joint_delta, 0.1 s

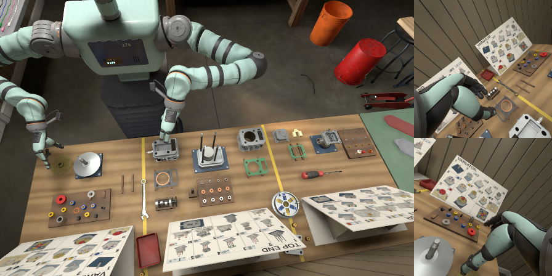R joints -3 80 -17 141 32 -65 108, 388 -307 145, 29 19 -94, 94 -24 24, 60, tips 12 -10 103, 13 87 104, 5 36 63. L joints 65 72 -45 137 91 -87 101, 407 134 279, -5 -25 -97, -98 17 0, 30, tips 13 -18 105, 18 -61 105, 4 -60 105. Torso joints 280. Base. Camera 777 204 965, -43 10 -89, 14 99 5

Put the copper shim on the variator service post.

R558473459470527476473494t500506501i500495500m500500500 L500499500498500500499501t500500500i500500500m500499500
